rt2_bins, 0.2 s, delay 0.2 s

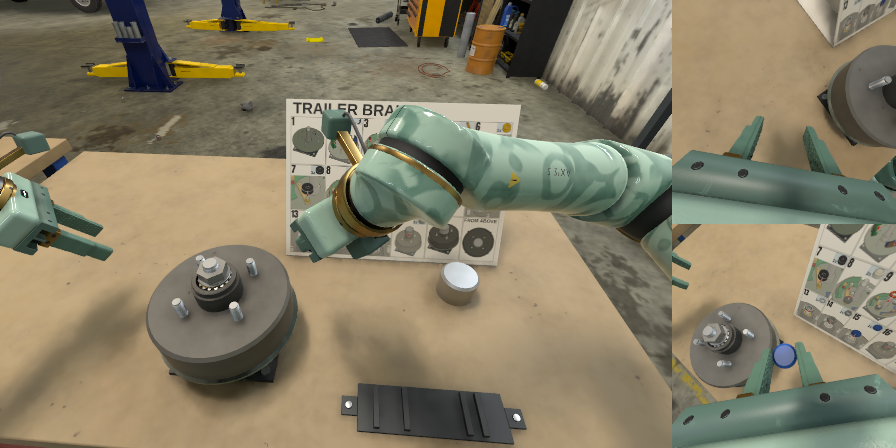R 477 -54 1010, 54 30 -78, 50 -86 1, 31. L 593 274 956, 25 -44 -86, -88 -47 -1, 56. Base. Head -12 42. Camera 183 -17 1298, 73 -15 -67, -21 -98 0

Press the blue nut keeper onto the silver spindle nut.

0 123 161 130 128 128 145 209 128 128 128 128 128 128 126 128 128 128 128 128
